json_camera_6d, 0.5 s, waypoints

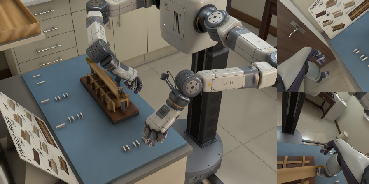R -39 -10 1351, 3 80 60, 100 -3 0, 51, tips 11 9 125, 24 75 125, 6 75 125, -10 40 66, -21 39 59. L 62 155 1088, 3 80 61, 86 -33 39, 28, tips 15 -25 124, 24 -68 125, 6 -69 125, -10 -40 66, -21 -39 60. Base. Camera 1758, -3 -80 -60
{"right": {"position": [-0.039, -0.010, 1.351], "rotation": [-0.017, -0.603, 0.797, 1.000, -0.031, -0.002], "gripper": 0.051, "thumb": [0.011, 0.009, 0.125], "index": [0.024, 0.075, 0.125], "middle": [0.006, 0.075, 0.125], "ring": [-0.010, 0.040, 0.066], "little": [-0.021, 0.039, 0.059]}, "left": {"position": [0.062, 0.155, 1.088], "rotation": [-0.511, -0.508, 0.694, 0.859, -0.332, 0.390], "gripper": 0.028, "thumb": [0.015, -0.025, 0.124], "index": [0.024, -0.068, 0.125], "middle": [0.006, -0.069, 0.125], "ring": [-0.010, -0.040, 0.066], "little": [-0.021, -0.039, 0.060]}, "base": [0.000, 0.000, 0.000]}

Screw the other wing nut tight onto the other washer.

{"right": {"position": [-0.024, 0.006, 1.329], "rotation": [-0.018, -0.605, 0.796, 0.999, -0.035, -0.004], "gripper": 0.038, "thumb": [0.019, 0.022, 0.124], "index": [0.023, 0.074, 0.125], "middle": [0.006, 0.075, 0.125], "ring": [-0.010, 0.040, 0.066], "little": [-0.021, 0.040, 0.059]}, "left": {"position": [0.063, 0.155, 1.088], "rotation": [-0.509, -0.508, 0.694, 0.860, -0.330, 0.389], "gripper": 0.028, "thumb": [0.015, -0.025, 0.124], "index": [0.024, -0.068, 0.125], "middle": [0.006, -0.068, 0.125], "ring": [-0.010, -0.040, 0.065], "little": [-0.021, -0.039, 0.059]}, "base": [0.000, 0.000, 0.000]}
